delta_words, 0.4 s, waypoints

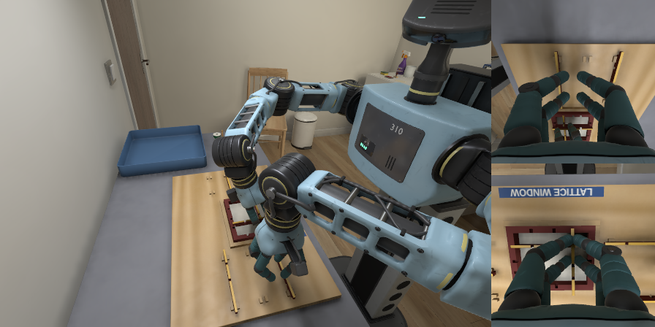R 50 462 455, 33 94 8, 24 0 -97, 0, tips 19 -7 130, 19 6 130, -19 8 131, -19 -9 131. L 66 437 293, 0 100 2, -97 0 -23, 10, tips 19 13 131, 19 -13 131, -19 -13 131, -19 13 131. Base. Camera 518, 1 55 84, 100 -2 0

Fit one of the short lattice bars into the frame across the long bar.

R left 1 down 5 near 2 tipaway 0 open 1t500502500i500496499m500495498r500505498 L right 0 open 1t500501500i500500500m500500500r500500500 B500500500
